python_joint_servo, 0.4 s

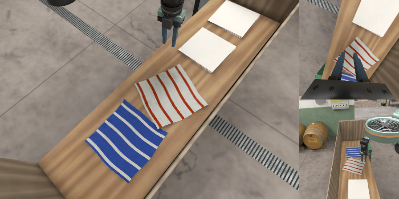R joints 18 100 -85 125 101 -88 126, 290 232 1162, 0 -1 -100, 33 94 -1, 26. Torso joints 733. Camera 774 235 1681, -41 -9 -91, -11 99 -5
arm.servo_j([0.313, 1.749, -1.486, 2.177, 1.768, -1.543, 2.207])
arm.gripper.move(0.026)
torso.move(0.733)

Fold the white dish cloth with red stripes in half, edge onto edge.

arm.servo_j([0.175, 1.686, -1.670, 2.142, 1.611, -1.425, 2.571])
